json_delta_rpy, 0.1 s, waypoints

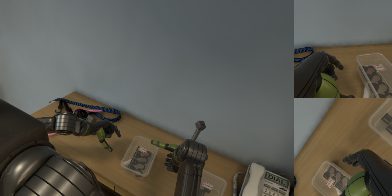R 491 -201 917, 18 91 -37, 45 -41 -79, 96, tips 15 -13 123, 21 102 125, 4 106 125, -13 107 122, -28 104 102. L 459 2 878, 22 -56 -80, -97 -22 -11, 43, tips 15 -7 125, 15 -87 125, 7 -43 75, -10 -41 66, -22 -39 60. Camera -91 -451 1535, 74 42 -53, 53 -85 6

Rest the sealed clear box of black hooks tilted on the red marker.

{"right": {"position": {"x": -11.6, "y": -21.2, "z": 16.0}, "rotation": {"roll": 0.1, "pitch": 0.1, "yaw": 0.2}, "thumb": {"thumb_x": 0.0, "thumb_y": -0.6, "thumb_z": -0.6}, "index": {"index_x": 0.1, "index_y": 2.5, "index_z": -1.0}, "middle": {"middle_x": 0.1, "middle_y": 0.1, "middle_z": -0.4}, "ring": {"ring_x": 0.1, "ring_y": 1.0, "ring_z": 0.1}, "little": {"little_x": 0.0, "little_y": -0.1, "little_z": 0.1}}, "left": {"position": {"x": -8.8, "y": 14.8, "z": 19.7}, "rotation": {"roll": -0.1, "pitch": 0.1, "yaw": -0.2}, "grip": 0.44, "thumb": {"thumb_x": -0.2, "thumb_y": -0.1, "thumb_z": 0.0}, "index": {"index_x": 0.1, "index_y": 0.8, "index_z": 0.0}, "middle": {"middle_x": 0.0, "middle_y": 0.0, "middle_z": 0.1}, "ring": {"ring_x": 0.0, "ring_y": 0.0, "ring_z": 0.1}, "little": {"little_x": 0.1, "little_y": 0.0, "little_z": 0.1}}}
